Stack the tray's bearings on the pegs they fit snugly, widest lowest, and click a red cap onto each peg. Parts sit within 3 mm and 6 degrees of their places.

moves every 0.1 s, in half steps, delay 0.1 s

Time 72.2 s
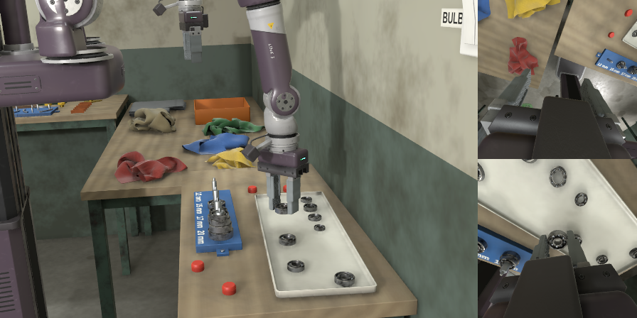C517 R517606513500600499578499437036e497482509 L466540626500600500526500404094e427427607

R437486577
R440488578
R440488578
R437488577
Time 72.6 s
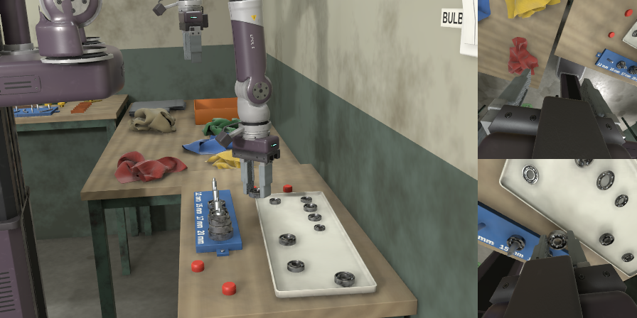C517 R504603530500600500578499437036e492478524 L466540626500600500526500404094e427427607

R437490577
R439492579
R440494578
R442496576e444500564 Le501498502
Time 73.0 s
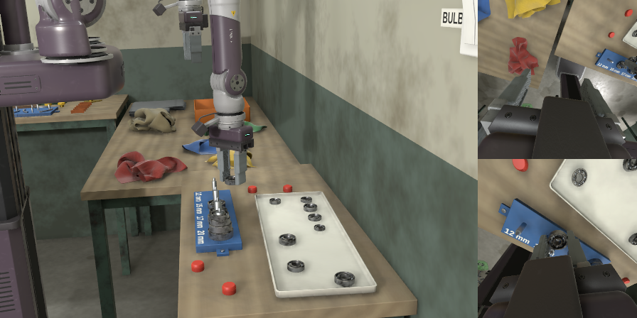C517 R490601547500600500578500437036e483475540 L466540626500600500526500404094e427427607

R449500567e448502553
R461502552e460504539
R479502528e477504522
R494500508e492502507
